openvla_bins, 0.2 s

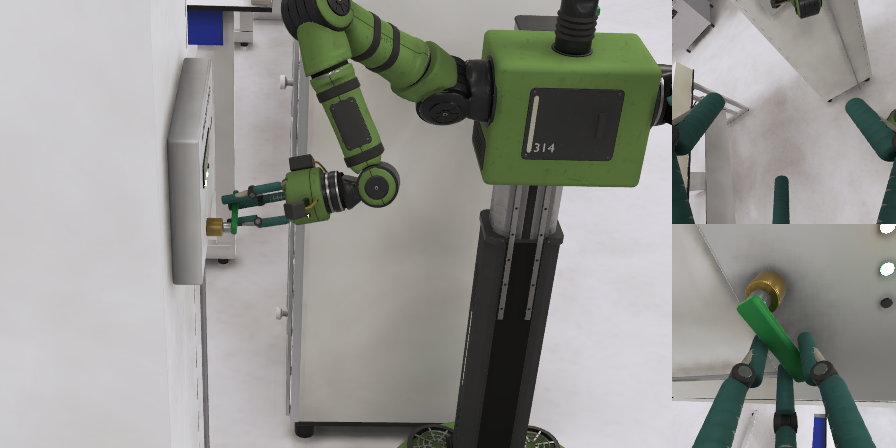R -159 -24 1741, -98 16 14, -21 -69 -70, 29. L 477 -152 1553, -88 45 18, -1 -38 92, 102. Camera 2052, 4 -85 -53

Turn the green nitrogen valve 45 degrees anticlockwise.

128 125 124 155 129 129 49 128 128 128 128 128 128 255
